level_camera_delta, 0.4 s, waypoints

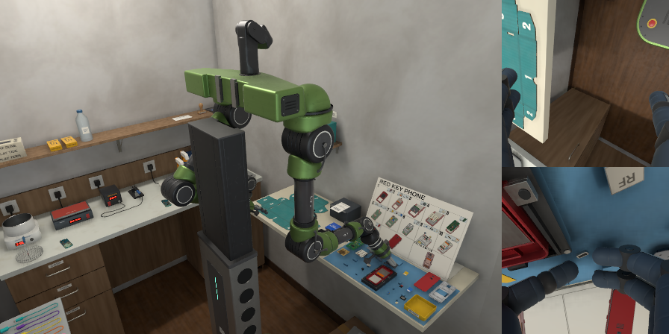R 528 1019 1189, 40 84 36, -51 -12 85, 12, tips 0 -15 130, 12 15 132, -12 13 130. L -35 921 1393, 34 89 30, -66 45 -59, 126, tips 0 75 145, 12 -74 147, -12 -74 147. Base. Camera 1931, -2 41 91, 100 6 0

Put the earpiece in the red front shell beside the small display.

R501488501480493517498t500501500i500498499m500500500 L500500500500500500500 B500500500
